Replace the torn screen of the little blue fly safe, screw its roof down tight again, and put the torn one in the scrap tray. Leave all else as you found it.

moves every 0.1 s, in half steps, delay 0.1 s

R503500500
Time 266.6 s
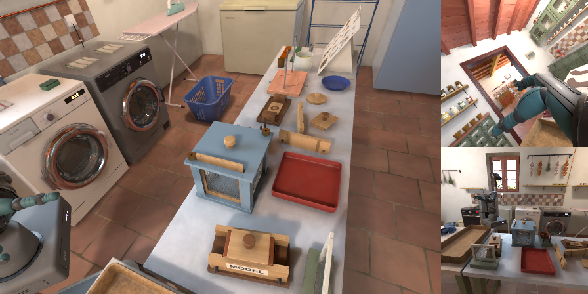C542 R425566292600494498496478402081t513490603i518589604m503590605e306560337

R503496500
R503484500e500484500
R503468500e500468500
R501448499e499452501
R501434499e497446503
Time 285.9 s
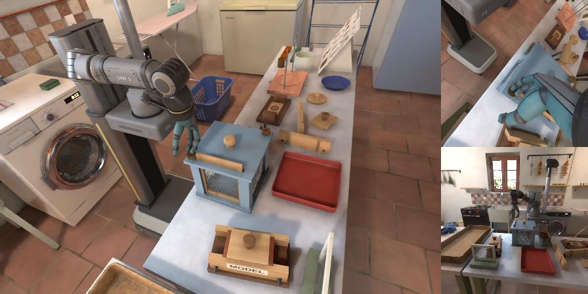C542 R462608367466585459553553566052t512508605i520572606m506571605e400558408

R494500520499666499500e491454534
R498500521499666499500e495452538
R504500521499666499500e501450541
R508500520500666500500e508450543
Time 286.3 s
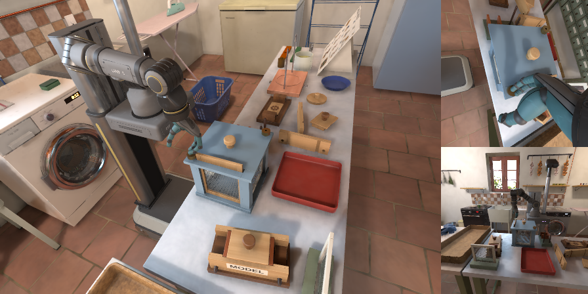C542 R460608372446584500584554499051t512508605i520571606m506571605e398552412

R514500517500666500500e516448546
R517500514500666500500e523450547
R520500512499666499500e528454546
R521498507499666499500e533460543
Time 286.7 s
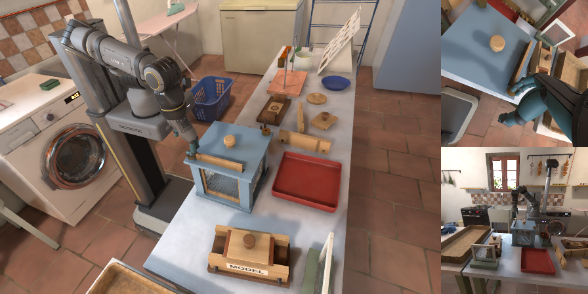C542 R462608376466584542553554434051t512508605i520571606m506571605e400544419

R523498500499666499500e536468537
R521498496500666500500e539474532
R521500490499668501500e539482523
R519500488499668501500e539486518
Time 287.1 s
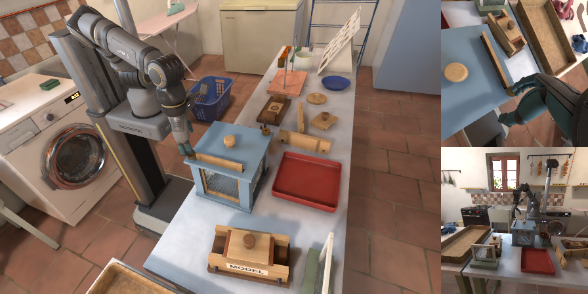C542 R467608377511585552482553417051t512508605i520571606m506571605e405538425

R516500485499666501500e535492510
R512502483497658500500e532498505
R509512486497616500500e523502498
R503524492500560500500e513506493
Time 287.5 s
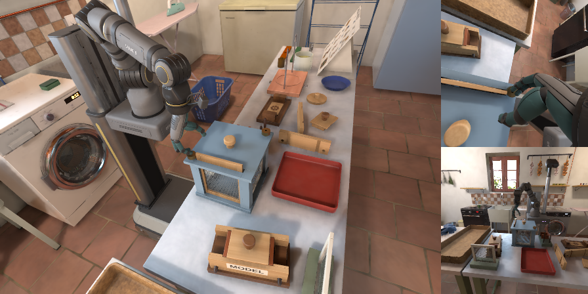C542 R470608374547585524424553462051t512508605i520571606m506571605e411536427

R499524501500478500500e496504493
R496516510500410500500e483502494
R494514517501364501500e472504494
R491512517503342500500i500505500m500503500e465508490
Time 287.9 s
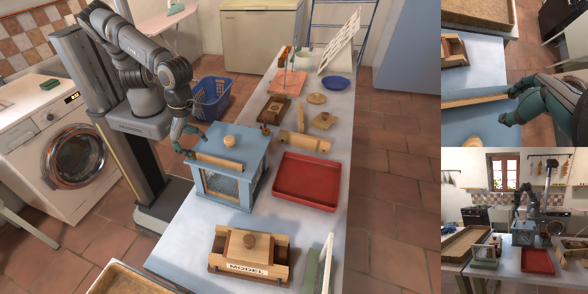C542 R470610374549585518420552470047t512508605i520567605m506568605e412537427

R487512515503334500500m500504500e461514482
R483510514503332500500i500507500m500505500e458520477
R480510511503330500500i500508501e457526470
R477510505504330501500i500508501m499506501e457534464
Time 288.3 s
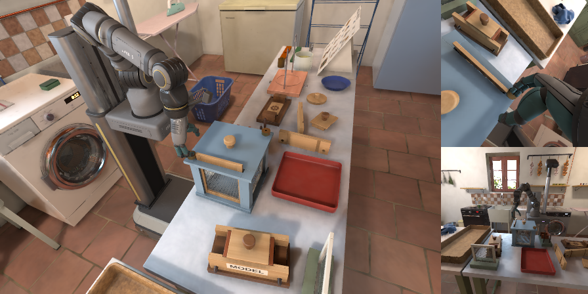C542 R468610376519586548469552420047t512508605i520567605m506568604e406538425

R477510500504330501500i500508501e461540457
R477512494504332501500i500509501e465548453
R478512488504332501500m500505501e471554450
R480512486504332504500i500509500e477558450
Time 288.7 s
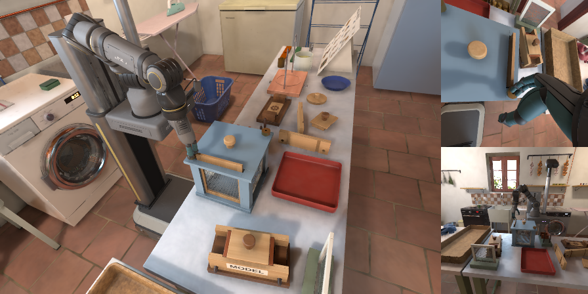C542 R464609376474586545542552426049t512508605i520568605m505570605e401543420

R485514481504332504500i500510500e485558450
R489514477501332504500m500504501e494558453
R493514476501332504500e501554458
R498514475501330504500i500510500e505554462
